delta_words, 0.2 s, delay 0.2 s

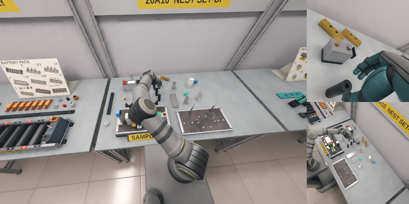R 29 597 604, 0 100 0, 63 0 77, 37, tips 13 14 104, 18 65 105, 3 64 105. Base. Head -6 53. Camera 690, 0 80 61, 100 0 0

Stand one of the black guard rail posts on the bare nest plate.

R down 19 away 1 open 1t500500500i500499500m500500500 B500500500
